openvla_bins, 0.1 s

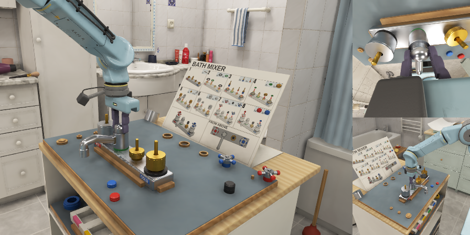R -168 21 783, -4 95 31, 72 24 -65, 33. Base. Camera 1179, 4 -95 -30

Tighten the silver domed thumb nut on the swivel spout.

131 128 129 126 168 141 1 128 128 128
